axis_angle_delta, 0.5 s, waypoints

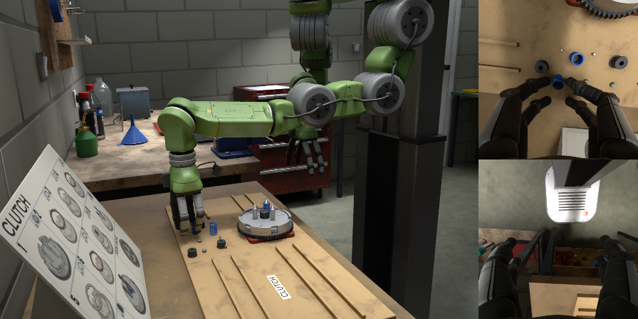R 150 -121 56, 0 0 -100, 0 100 0, 126, tips 18 -74 147, 18 74 147, -18 74 147, -18 -74 147. L 607 119 36, 0 0 -100, 0 100 0, 23, tips 18 19 147, 18 -20 146, -18 -19 147, -18 20 146. Base. Camera 819 993 430, -36 -90 -26, -92 38 -4

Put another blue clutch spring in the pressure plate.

right position: -0.1 0.0 0.0; rotation: -0.44 -0.90 0.00 0.1
left position: 0.0 0.0 0.0; gripper: 0.0; thumb: 0.0 -0.9 -0.2; index: 0.0 1.0 -0.1; middle: 0.0 1.0 -0.2; ring: 0.0 -1.0 -0.1
base: 0.0 0.0 0.0
